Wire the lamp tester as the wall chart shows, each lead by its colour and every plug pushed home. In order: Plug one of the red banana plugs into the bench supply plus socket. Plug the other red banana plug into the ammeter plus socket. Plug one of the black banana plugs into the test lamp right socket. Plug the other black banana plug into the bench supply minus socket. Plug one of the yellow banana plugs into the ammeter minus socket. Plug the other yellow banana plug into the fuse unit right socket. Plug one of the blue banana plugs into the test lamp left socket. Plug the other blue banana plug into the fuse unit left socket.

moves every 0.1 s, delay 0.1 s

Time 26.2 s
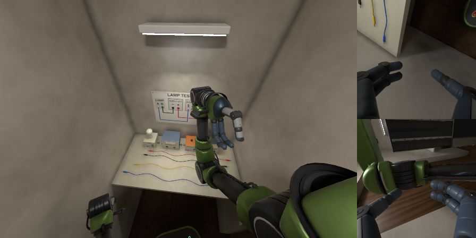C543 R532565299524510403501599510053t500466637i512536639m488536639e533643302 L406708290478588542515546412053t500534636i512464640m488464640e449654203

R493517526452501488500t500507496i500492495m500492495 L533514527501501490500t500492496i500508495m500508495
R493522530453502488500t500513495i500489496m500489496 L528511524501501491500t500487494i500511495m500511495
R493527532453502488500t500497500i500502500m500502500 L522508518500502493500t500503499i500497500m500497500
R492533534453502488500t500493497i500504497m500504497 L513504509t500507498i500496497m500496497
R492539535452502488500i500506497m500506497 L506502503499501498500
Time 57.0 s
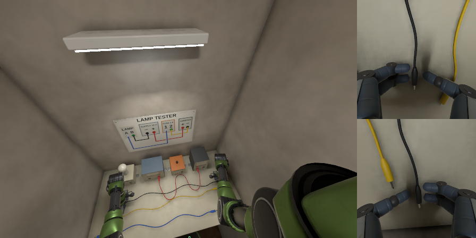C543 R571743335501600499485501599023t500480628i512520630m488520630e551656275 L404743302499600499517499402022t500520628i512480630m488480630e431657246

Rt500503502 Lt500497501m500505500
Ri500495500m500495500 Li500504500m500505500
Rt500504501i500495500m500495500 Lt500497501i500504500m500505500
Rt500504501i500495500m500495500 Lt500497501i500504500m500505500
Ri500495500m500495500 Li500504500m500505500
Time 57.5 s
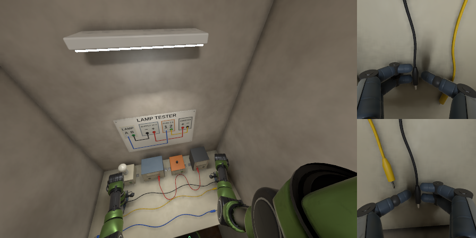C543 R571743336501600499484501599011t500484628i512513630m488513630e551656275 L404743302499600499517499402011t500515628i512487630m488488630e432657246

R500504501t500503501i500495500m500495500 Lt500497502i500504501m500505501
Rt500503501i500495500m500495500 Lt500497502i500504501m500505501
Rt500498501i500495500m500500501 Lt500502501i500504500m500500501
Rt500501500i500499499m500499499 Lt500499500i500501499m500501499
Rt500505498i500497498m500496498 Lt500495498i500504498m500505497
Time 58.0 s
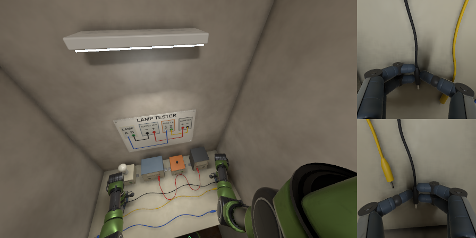C543 R571743336501600499484501599007t500485628i512508630m488510630e551656275 L404743302499600499517499402007t500515628i512490630m488491631e432657246

Rt500509496i500495497m500494497 Lt500491496i500506497m500507496
Rt500509496i500494497m500493497 Lt500490495i500507496m500508496
Ri500494497m500493497
R500502499 Li500507497
R500499499 L500499499502500500500
R500495499 L500495499505500501500
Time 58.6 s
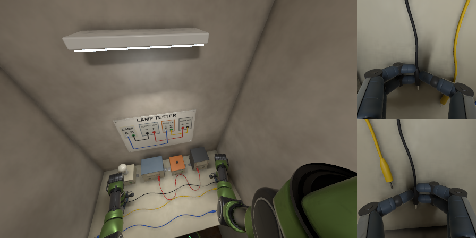C543 R571743335501600500484501599005t500487627i512508629m488509630e551656274 L404743302499600499517499402004t500513627i512491629m488492630e432657245

R500490499502500500500 L500490498507500501500
R500487498503500500500 L500487498507500501500
R500490497 L500490497505500501500
hold
hold
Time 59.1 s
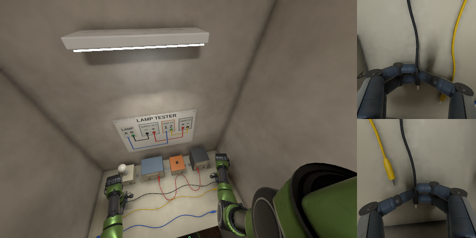C543 R571740335501600502484498599005t500487627i512508630m488509630e550657271 L404740301497600507517508402004t500512627i512491630m488491630e434658238

hold
hold
R500499500
L501499499
R501499499
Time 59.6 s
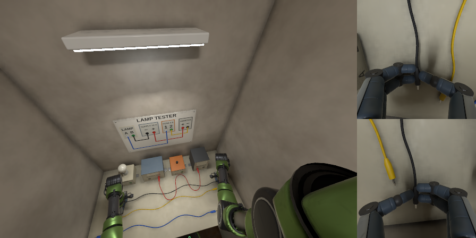C543 R571740335501600502484498599005t500487627i512508630m488509630e550657270 L404740301497600507517508402004t500512627i512491630m488491630e434658238

hold
R501500500
hold
hold
hold
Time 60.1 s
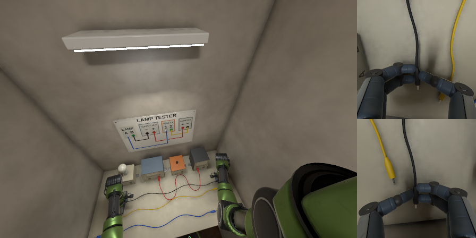C543 R572740335501600502484498599005t500487627i512508630m488509630e550657271 L404740301497600507517508402004t500512627i512491630m488491630e434658238

R494491498505495500500 L501493500504504500500
R487483496509489500500 L502485501508508501500
R471473493511479500500 L503476502510515500500
R456469491511472500500 L504471504510521499500
R440475490508470501500 L504475505507524496500
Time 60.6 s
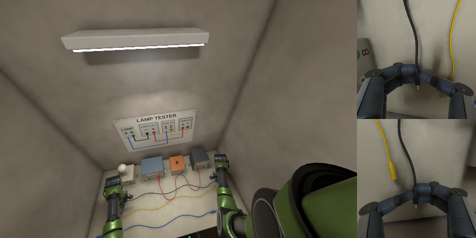C543 R565733334500599512469489594005t500487627i512508630m488509630e547658258 L405734302499599516506516401004t500512627i512491630m488491630e437659231

R429487490504471502500 L504484506503526494500
R423496491501472503500 L503493506503526493500
R422500491500473503500 L502498506504526494500
R422500490500473503500 L503500505507526495500
R422500489499474503500 L503500504508526496500
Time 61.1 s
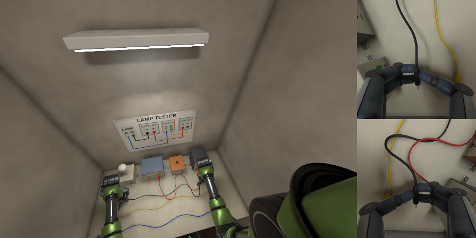C543 R534728331492598515432483572005t500487627i512508630m488509630e546659252 L407729306515597521469525408004t500512627i512491630m488491630e437659231

R421500489499474503500 L503499503509526496500
R421500489499474502500 L503499503508526495500
R420500490498474501500 L503500504508526495500
R420500491497474500500 L503500504508526495500
R420500491497474500500 L502500504509526495500
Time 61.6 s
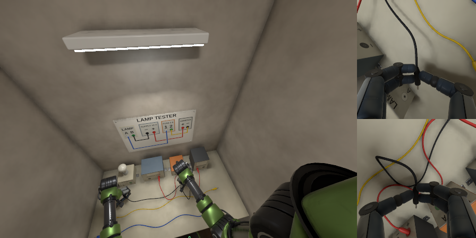C543 R499728327485599509410483540005t500487627i512508630m488509630e540658261 L408729308531592523439538431004t500512627i512491630m488491630e438659230

R420500490498474500500 L503500504509526495500
R420500490499473501500 L503500504509525496500
R421500490501473502500 L503500505509525496500
R423504495501473503500 L503504512509526496500
R427509501502473504500 L503509519508525495500
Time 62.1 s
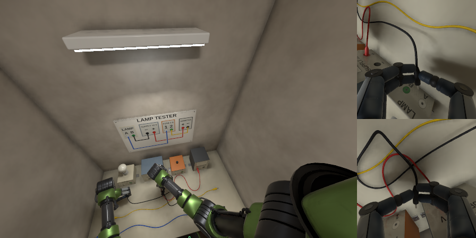C543 R464729323484599501401484501005t500487627i512508630m488509630e521653271 L410729310547586519421550465004t500512627i512491630m488491630e438659230

R441513508501477503500 L503513524507521496500
R458514511501483503500 L502513523505515497500
R478510509501490502500 L502509516503508499500
R491505504 L502504508
L502500501501501500500
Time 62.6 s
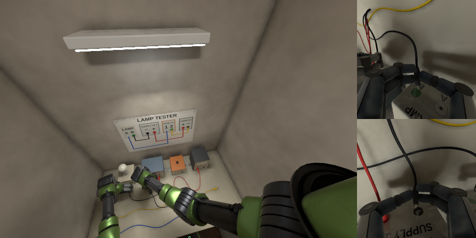C543 R443734326481598497405481474005t500487627i512508630m488509630e505644278 L412734319555582513418557490004t500512627i512491630m488491630e434658238

hold
hold
hold
hold
hold
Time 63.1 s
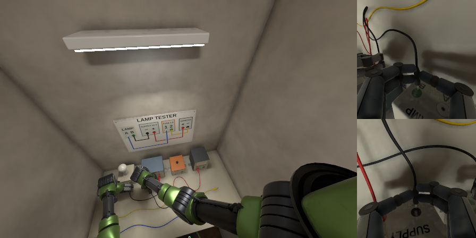C543 R443734326480598498406480473005t500487627i512508630m488509630e505644279 L411734319555582513418557491004t500512627i512491630m488491630e433658239

hold
R502499499 L502499499
R503499499 L503498499
hold
hold
